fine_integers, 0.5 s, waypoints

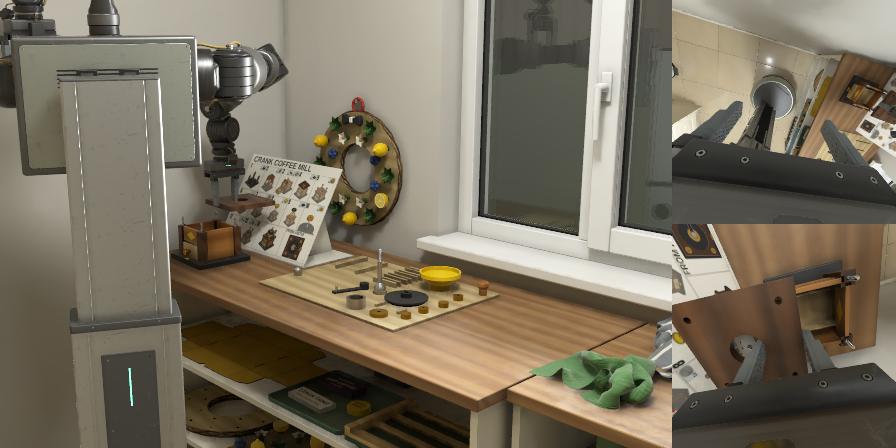R 618 -323 170, 0 0 -100, -37 93 0, 50. L 399 163 563, 0 0 -100, 47 -88 0, 110. Base. Camera -1807 42 666, 94 -27 -23, -28 -96 -1
61840,-32251,17004,5977,-30837,-33,5032,39902,16303,56333,-30460,-7536,58,11000,0,0,0

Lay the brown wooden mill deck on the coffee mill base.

58547,-24120,16056,6188,-30790,-28,4037,39863,16371,56337,-30466,-7536,51,11000,-1,0,0
